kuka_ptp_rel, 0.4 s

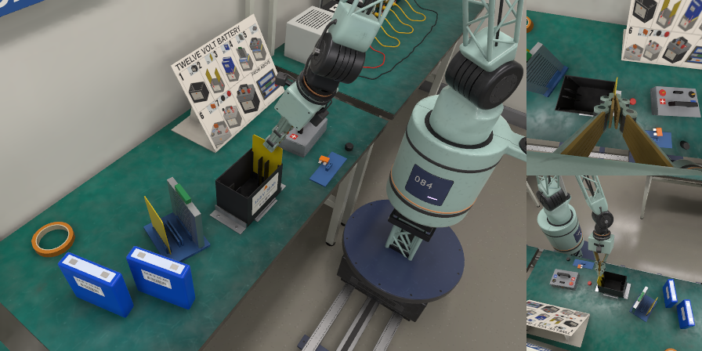R joints 28 22 137 -70 23 127, 464 -379 179, 0 -42 -91, -100 0 0, 0. Torso joints 56. Base. Camera 1181 75 932, -58 -38 -72, -58 81 3

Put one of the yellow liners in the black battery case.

PTP_REL {A1 -0.15, A2 2.55, A3 0.78, A4 -8.36, A5 -0.80, A6 9.14}
GRIP(0.0)
